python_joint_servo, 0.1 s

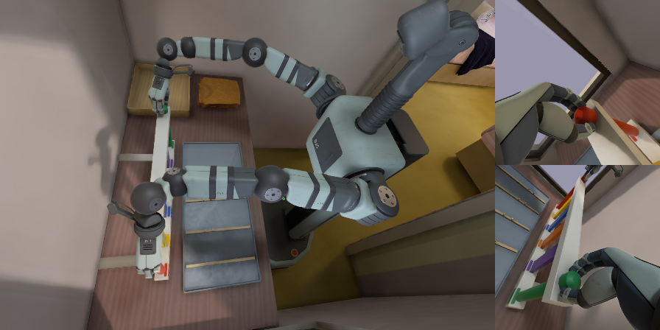R joints 108 23 22 35 -23 -66 -61, 662 -245 1055, 0 1 -100, 39 92 1, 24, tips 13 21 104, 20 57 105, 5 57 105, -8 34 51. L joints 101 -13 -26 25 43 -77 52, 661 282 1057, 0 0 -100, -4 -100 0, 24, tips 13 -21 104, 20 -57 105, 5 -58 105, -8 -34 51. Torso joints 777. Base. Camera 545 392 1727, -22 -49 -84, -98 11 19
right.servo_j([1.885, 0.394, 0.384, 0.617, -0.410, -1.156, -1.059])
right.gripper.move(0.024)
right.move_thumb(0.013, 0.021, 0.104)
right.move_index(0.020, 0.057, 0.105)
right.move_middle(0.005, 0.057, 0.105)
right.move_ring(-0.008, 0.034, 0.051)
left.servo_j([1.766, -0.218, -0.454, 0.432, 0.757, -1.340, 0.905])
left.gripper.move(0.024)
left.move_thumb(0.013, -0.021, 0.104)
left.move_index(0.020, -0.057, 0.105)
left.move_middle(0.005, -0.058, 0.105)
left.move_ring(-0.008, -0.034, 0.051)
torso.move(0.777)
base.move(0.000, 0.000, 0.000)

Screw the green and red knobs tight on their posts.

right.servo_j([1.886, 0.393, 0.382, 0.618, -0.409, -1.155, -1.058])
right.gripper.move(0.009)
right.move_thumb(0.015, 0.040, 0.099)
right.move_index(0.019, 0.048, 0.103)
right.move_middle(0.005, 0.048, 0.102)
right.move_ring(-0.008, 0.034, 0.049)
left.servo_j([1.761, -0.215, -0.464, 0.422, 0.742, -1.348, 0.916])
left.gripper.move(0.009)
left.move_thumb(0.015, -0.040, 0.098)
left.move_index(0.019, -0.047, 0.102)
left.move_middle(0.005, -0.049, 0.102)
left.move_ring(-0.008, -0.034, 0.050)
